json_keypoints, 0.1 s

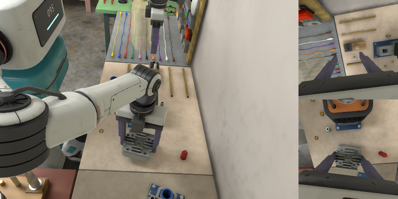R 424 -223 51, 0 0 -100, 98 -21 0, 90. L 461 220 139, 0 0 -100, 0 -100 0, 86. Base. Camera 417 -621 644, 4 71 -70, 100 2 8
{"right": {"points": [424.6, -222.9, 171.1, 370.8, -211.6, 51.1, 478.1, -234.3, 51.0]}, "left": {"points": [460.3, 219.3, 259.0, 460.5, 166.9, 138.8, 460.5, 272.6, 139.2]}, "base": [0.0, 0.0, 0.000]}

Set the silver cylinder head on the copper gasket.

{"right": {"points": [424.5, -209.6, 222.1, 376.7, -200.3, 102.1, 472.1, -218.8, 102.0]}, "left": {"points": [460.1, 219.4, 258.6, 460.3, 166.9, 138.4, 460.3, 272.7, 138.8]}}
